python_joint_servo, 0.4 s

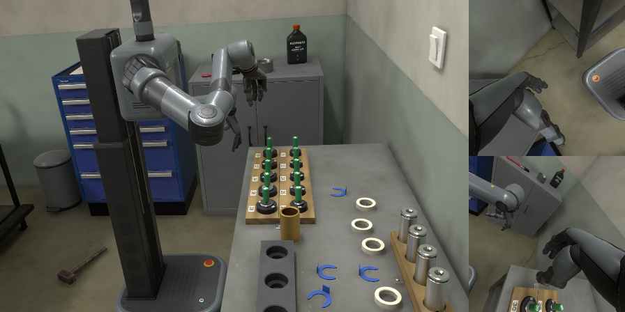R joints 51 50 -46 140 67 -75 21, 403 29 1056, 1 0 -100, 36 93 0, 39, tips 17 19 123, 26 75 124, 6 74 124, -13 40 66. L joints -32 18 -8 132 8 -100 8, 238 316 776, -62 9 -78, -78 -5 62, 96, tips 17 13 122, 29 -106 123, 6 -107 125, -18 -107 121. Torso joints 674. Base. Camera 492 -1485 1543, -10 90 -42, 99 8 -8
right.servo_j([0.897, 0.871, -0.805, 2.435, 1.176, -1.301, 0.375])
right.gripper.move(0.039)
right.move_thumb(0.017, 0.019, 0.123)
right.move_index(0.026, 0.075, 0.124)
right.move_middle(0.006, 0.074, 0.124)
right.move_ring(-0.013, 0.040, 0.066)
left.servo_j([-0.562, 0.317, -0.143, 2.307, 0.142, -1.747, 0.140])
left.gripper.move(0.096)
left.move_thumb(0.017, 0.013, 0.122)
left.move_index(0.029, -0.106, 0.123)
left.move_middle(0.006, -0.107, 0.125)
left.move_ring(-0.018, -0.107, 0.121)
torso.move(0.674)
base.move(0.000, 0.000, 0.000)

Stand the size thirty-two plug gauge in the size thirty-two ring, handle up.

finish()
